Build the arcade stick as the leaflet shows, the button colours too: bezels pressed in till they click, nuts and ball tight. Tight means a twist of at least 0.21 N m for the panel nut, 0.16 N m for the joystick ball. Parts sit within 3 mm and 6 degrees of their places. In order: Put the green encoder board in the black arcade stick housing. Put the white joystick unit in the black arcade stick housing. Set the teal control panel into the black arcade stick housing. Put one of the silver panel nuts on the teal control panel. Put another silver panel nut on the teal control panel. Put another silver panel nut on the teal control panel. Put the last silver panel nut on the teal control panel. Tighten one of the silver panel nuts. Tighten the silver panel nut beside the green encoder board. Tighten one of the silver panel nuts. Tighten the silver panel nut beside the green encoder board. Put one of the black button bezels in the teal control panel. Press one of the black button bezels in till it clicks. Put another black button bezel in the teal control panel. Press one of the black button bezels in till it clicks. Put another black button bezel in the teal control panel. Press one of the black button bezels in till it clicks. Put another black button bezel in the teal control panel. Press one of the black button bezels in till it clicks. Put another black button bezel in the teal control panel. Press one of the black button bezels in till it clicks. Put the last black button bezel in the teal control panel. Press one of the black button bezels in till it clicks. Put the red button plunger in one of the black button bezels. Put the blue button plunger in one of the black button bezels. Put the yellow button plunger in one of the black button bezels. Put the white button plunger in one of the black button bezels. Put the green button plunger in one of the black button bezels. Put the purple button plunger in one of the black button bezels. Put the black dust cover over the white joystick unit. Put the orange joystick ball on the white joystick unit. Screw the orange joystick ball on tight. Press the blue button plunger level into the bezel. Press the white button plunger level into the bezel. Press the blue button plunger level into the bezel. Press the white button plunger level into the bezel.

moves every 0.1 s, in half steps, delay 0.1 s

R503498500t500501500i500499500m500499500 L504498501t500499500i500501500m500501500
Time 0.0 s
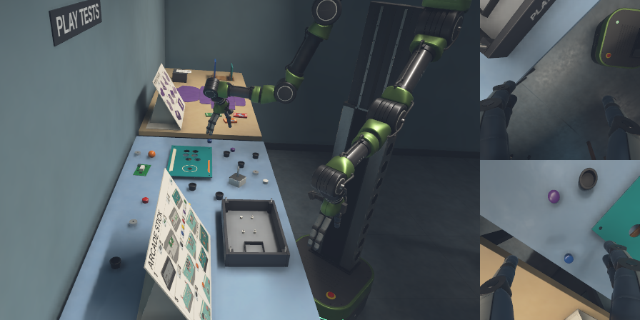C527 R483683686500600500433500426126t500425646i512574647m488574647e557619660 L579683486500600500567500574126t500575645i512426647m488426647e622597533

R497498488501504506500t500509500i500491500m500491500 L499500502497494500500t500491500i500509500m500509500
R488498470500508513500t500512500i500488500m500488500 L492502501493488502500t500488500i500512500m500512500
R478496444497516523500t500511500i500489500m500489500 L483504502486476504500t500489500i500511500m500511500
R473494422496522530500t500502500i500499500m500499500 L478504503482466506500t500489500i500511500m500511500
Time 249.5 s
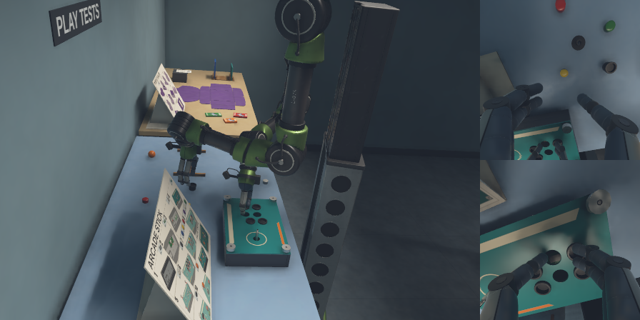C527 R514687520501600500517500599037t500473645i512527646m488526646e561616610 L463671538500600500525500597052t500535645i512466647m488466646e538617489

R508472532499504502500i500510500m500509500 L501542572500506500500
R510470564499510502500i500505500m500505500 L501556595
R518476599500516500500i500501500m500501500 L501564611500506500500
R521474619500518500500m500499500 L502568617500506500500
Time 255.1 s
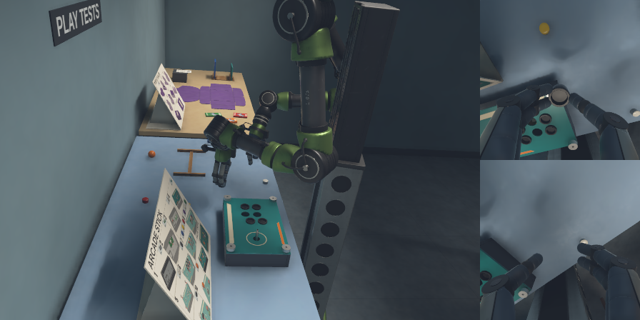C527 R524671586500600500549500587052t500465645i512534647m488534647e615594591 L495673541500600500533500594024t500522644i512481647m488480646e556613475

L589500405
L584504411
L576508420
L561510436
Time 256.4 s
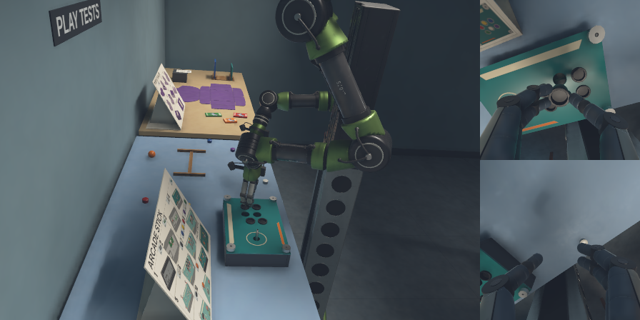C527 R524671586500600500549500587052t500465645i512534647m488534647e615594591 L518675516500600500533500594024t500522644i512481647m488480646e588598468

Li500511496
hold
hold
hold
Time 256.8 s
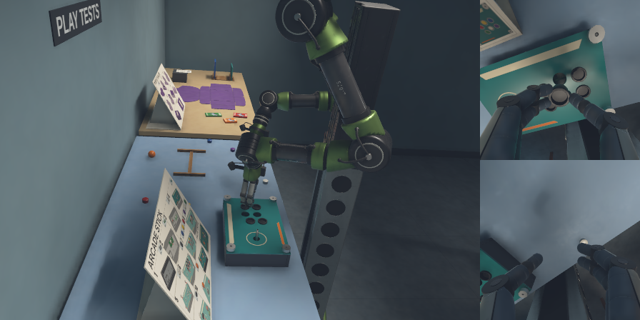C527 R524671586500600500549500587052t500465645i512534647m488534647e615594591 L518675516500600500533500594024t500522645i512481646m488480646e588598467

hold
L497502500
L496502502
hold
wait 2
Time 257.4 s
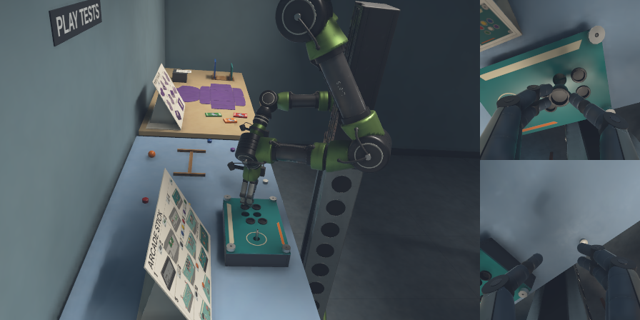C527 R524671586500600500549500587052t500465645i512534647m488534647e615594591 L517676517500600500533500594024t500522645i512481646m488480646e588598468

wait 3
L493518499
L487536500
L486548502
L490544503
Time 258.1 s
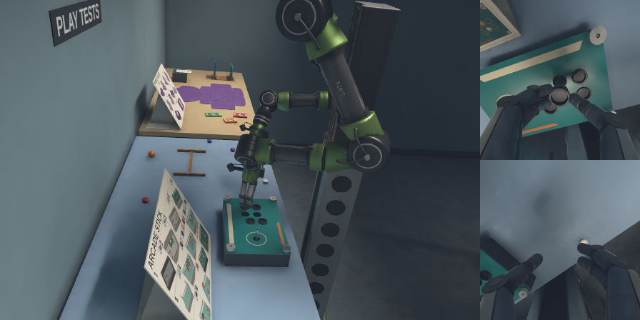C527 R524671586500600500549500587052t500465645i512534647m488534647e615594591 L516679516500600500533500594024t500522645i512481646m488480646e586599469

L496534502
L499524502
L500518500
L500516500
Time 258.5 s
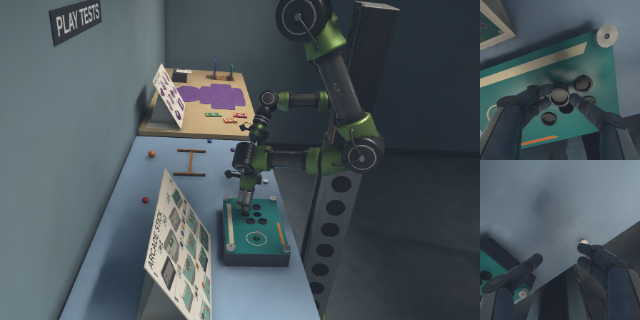C527 R524671586500600500549500587052t500465645i512534647m488534647e615594591 L516685517500600500533500594024t500522645i512481646m488480646e585601470

hold
hold
hold
hold
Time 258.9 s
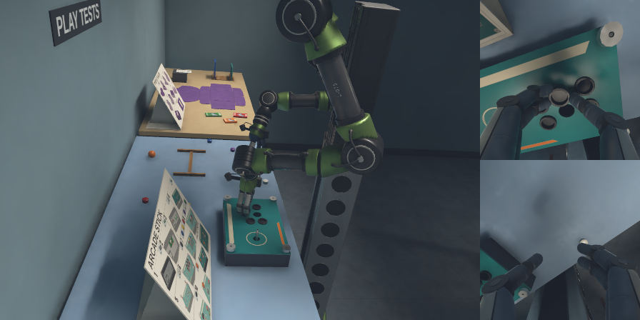C527 R524671586500600500549500587052t500465645i512534647m488534647e615594591 L516686517500600500533500594024t500522645i512481646m488480646e585601470

Lt500495498i500505498m500505498
Lt500499500i500501500m500501500
Lt500502500i500499500m500498500
Lt500502500i500497500m500497500
Lt500503500i500496500m500496500
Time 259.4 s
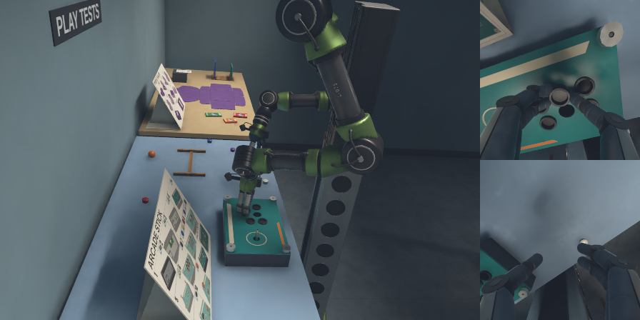C527 R524671586500600500549500587052t500465645i512534647m488534647e615594591 L516686517500600500533500594028t500524645i512480647m488479647e585601470

Lt500503500
Lt500502500i500496500m500496500
Li500497500
hold
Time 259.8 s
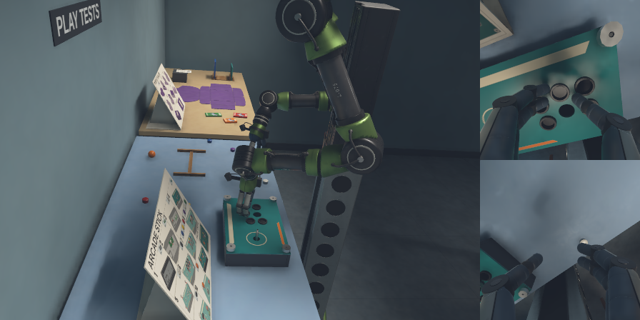C527 R524671586500600500549500587052t500465645i512534647m488534647e615594591 L516686517500600500533500594035t500527645i512475647m488474647e585601470

hold
Lt500501501i500499500
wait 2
L500496503
L501492508
L508492525
L513496538
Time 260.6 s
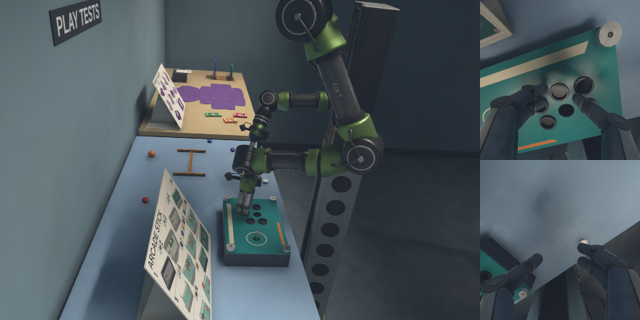C527 R524671586500600500549500587052t500465645i512534647m488534647e615594591 L516685517500600500533500594037t500528646i512474647m488474647e584601468

L513502538
L508508525
L504512511
L502514504
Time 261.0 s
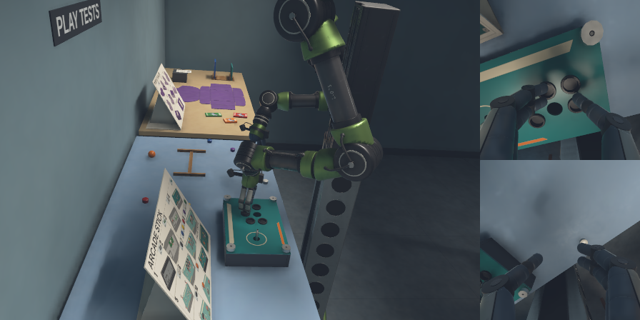C527 R524671585500600500549500587052t500465645i512534647m488534647e615594591 L518686523500600499533501594037t500528646i512474647m488474647e578601460

hold
hold
hold
hold
